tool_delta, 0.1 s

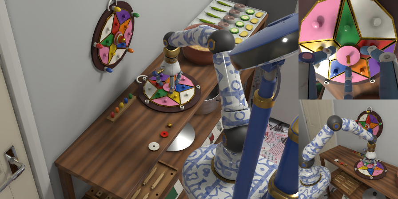R 94 1301 1504, -1 100 1, -15 -1 99, 63, tips 0 -39 146, 33 20 146, -34 20 146. Base. Camera 2179, 0 68 73, 100 0 0

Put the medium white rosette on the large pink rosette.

R500500500500500500503t500499500i501501500m499500500 B500500500
